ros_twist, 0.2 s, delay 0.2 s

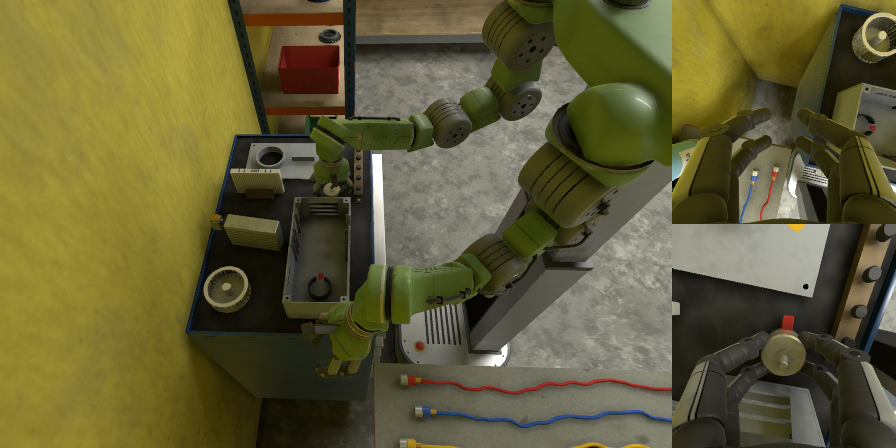R 486 -87 42, 4 -14 -99, -97 -23 0, 30, tips 20 -23 145, 18 23 146, -18 22 146, -18 -23 145. L 462 410 184, 39 8 -92, 21 -98 0, 28, tips 18 22 147, 18 -22 147, -18 -22 147, -18 22 147. Base. Camera 412 613 926, 5 -55 -83, -100 -5 -3

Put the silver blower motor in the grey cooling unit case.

right_twist: {linear: {x: 0.017, y: 0.042, z: 0.161}, angular: {x: -0.01, y: 0.01, z: -0.04}}
right_gripper: {position: 0.015}
right_thumb: {thumb_x: 0.000, thumb_y: -0.003, thumb_z: 0.005}
right_index: {index_x: 0.000, index_y: 0.010, index_z: 0.005}
right_middle: {middle_x: 0.000, middle_y: 0.005, middle_z: 0.003}
right_ring: {ring_x: 0.000, ring_y: -0.005, ring_z: 0.003}
left_twist: {linear: {x: 0.000, y: 0.000, z: 0.000}, angular: {x: 0.00, y: 0.00, z: 0.00}}
left_gripper: {position: 0.028}
left_thumb: {thumb_x: 0.000, thumb_y: 0.000, thumb_z: 0.000}
left_index: {index_x: 0.000, index_y: 0.000, index_z: 0.000}
left_middle: {middle_x: 0.000, middle_y: 0.000, middle_z: 0.000}
left_ring: {ring_x: 0.000, ring_y: 0.000, ring_z: 0.000}
cmd_vel: {linear: {x: 0.000, y: 0.000}, angular: {z: 0.00}}
